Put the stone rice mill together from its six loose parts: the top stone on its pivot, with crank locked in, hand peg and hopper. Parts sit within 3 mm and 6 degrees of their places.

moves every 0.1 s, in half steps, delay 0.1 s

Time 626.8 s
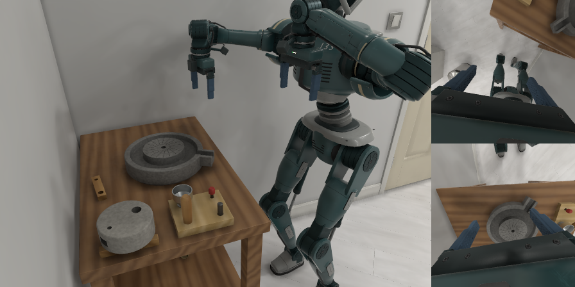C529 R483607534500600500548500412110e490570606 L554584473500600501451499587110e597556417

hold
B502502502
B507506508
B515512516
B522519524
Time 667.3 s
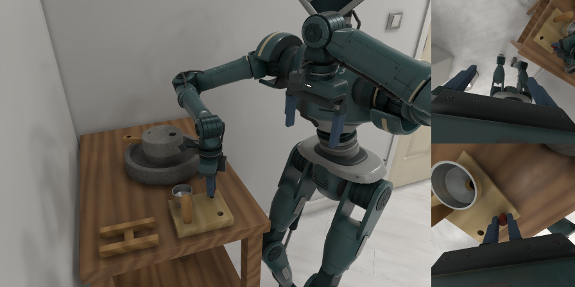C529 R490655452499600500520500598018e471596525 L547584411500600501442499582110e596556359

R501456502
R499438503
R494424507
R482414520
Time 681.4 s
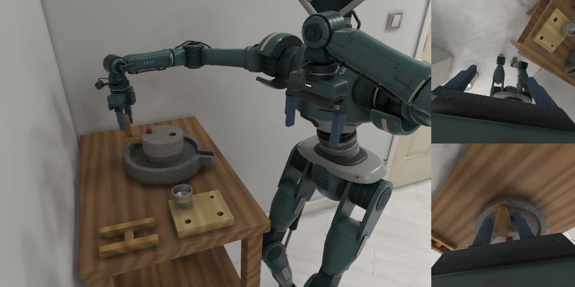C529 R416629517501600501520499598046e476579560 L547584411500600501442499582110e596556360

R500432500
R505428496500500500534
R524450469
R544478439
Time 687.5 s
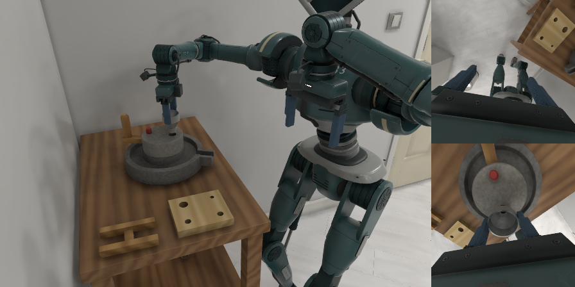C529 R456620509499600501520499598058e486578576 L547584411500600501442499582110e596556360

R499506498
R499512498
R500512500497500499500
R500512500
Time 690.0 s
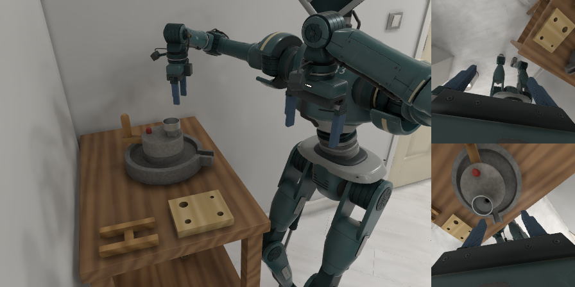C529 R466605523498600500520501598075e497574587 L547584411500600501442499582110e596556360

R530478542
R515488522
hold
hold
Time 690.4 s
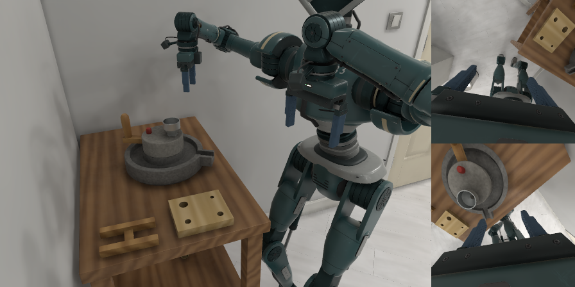C529 R472600533499600500520501598075e507573594 L547584411500600501442499582110e596556360

hold
hold
hold
hold
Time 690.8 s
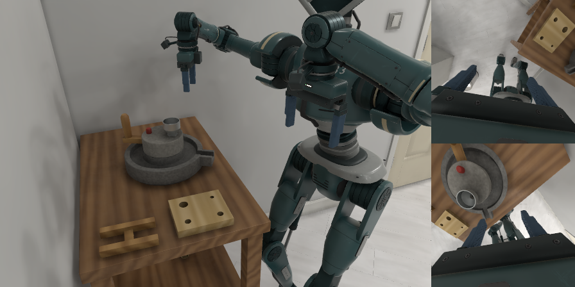C529 R472600533499600500520500598075e507573594 L547584411500600501442499582110e596556360

hold
hold
hold
hold
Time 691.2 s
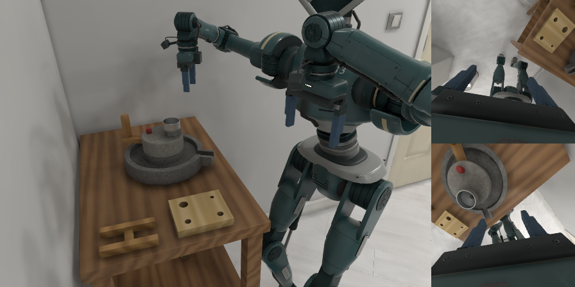C529 R472600533499600500520500598075e507573594 L547584411500600501442499582110e596556360

hold
hold
hold
hold
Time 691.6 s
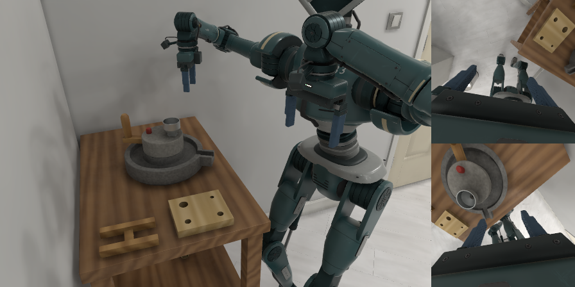C529 R472600533499600500520500598075e507573594 L547584411500600501442499582110e596556360

done
